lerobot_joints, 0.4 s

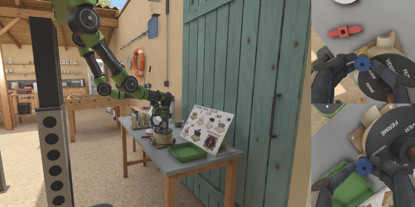R joints -19 31 46 -22 -104 -39, 575 -89 930, 4 8 -100, 53 84 9, 25, tips 0 -22 145, 12 21 147, -12 20 146. L joints -14 14 71 15 -53 154, 578 74 932, -7 4 -100, 81 -57 -9, 25, tips 0 22 145, 12 -21 147, -12 -20 148. Torso joints 836. Base. Camera 50 -1155 1329, 39 91 -17, 92 -39 -1
{"right_j1.pos": -18.5, "right_j2.pos": 30.6, "right_j3.pos": 46.3, "right_j4.pos": -21.8, "right_j5.pos": -104.3, "right_j6.pos": -39.4, "right_grip.pos": 20, "right_thumb_x.pos": 0.0, "right_thumb_y.pos": -21.8, "right_thumb_z.pos": 145.2, "right_index_x.pos": 11.5, "right_index_y.pos": 20.5, "right_index_z.pos": 146.7, "right_middle_x.pos": -11.5, "right_middle_y.pos": 19.8, "right_middle_z.pos": 146.4, "left_j1.pos": -14.3, "left_j2.pos": 14.3, "left_j3.pos": 71.5, "left_j4.pos": 15.3, "left_j5.pos": -53.4, "left_j6.pos": 153.7, "left_grip.pos": 20, "left_thumb_x.pos": 0.0, "left_thumb_y.pos": 22.0, "left_thumb_z.pos": 145.1, "left_index_x.pos": 11.5, "left_index_y.pos": -20.6, "left_index_z.pos": 146.8, "left_middle_x.pos": -11.5, "left_middle_y.pos": -20.0, "left_middle_z.pos": 147.6, "t1.pos": 836.5, "forward.pos": 0.0, "left.pos": 0.0, "turn_left.pos": 0.0}

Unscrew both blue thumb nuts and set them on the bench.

{"right_j1.pos": -15.1, "right_j2.pos": 33.6, "right_j3.pos": 41.3, "right_j4.pos": 0.2, "right_j5.pos": -109.5, "right_j6.pos": 0.3, "right_grip.pos": 29, "right_thumb_x.pos": 0.0, "right_thumb_y.pos": -27.9, "right_thumb_z.pos": 145.2, "right_index_x.pos": 11.5, "right_index_y.pos": 26.1, "right_index_z.pos": 146.6, "right_middle_x.pos": -11.5, "right_middle_y.pos": 26.6, "right_middle_z.pos": 146.5, "left_j1.pos": -11.4, "left_j2.pos": 19.1, "left_j3.pos": 64.7, "left_j4.pos": 33.5, "left_j5.pos": -72.0, "left_j6.pos": 106.1, "left_grip.pos": 30, "left_thumb_x.pos": 0.0, "left_thumb_y.pos": 27.8, "left_thumb_z.pos": 145.2, "left_index_x.pos": 11.5, "left_index_y.pos": -26.2, "left_index_z.pos": 146.5, "left_middle_x.pos": -11.5, "left_middle_y.pos": -26.8, "left_middle_z.pos": 146.1, "t1.pos": 836.4, "forward.pos": 0.0, "left.pos": 0.0, "turn_left.pos": 0.0}
